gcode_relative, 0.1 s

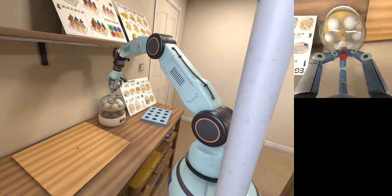R 657 -211 256, 27 -2 -96, 57 81 14, 15, tips 0 -14 146, 13 8 146, -15 8 146. Base. Camera 11 479 540, 44 -83 -34, -87 -49 8

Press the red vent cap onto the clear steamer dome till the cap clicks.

G91 G1 X0.7 Y0.1 Z-2.3 A0.0 B1.0 C0.0 S15.0
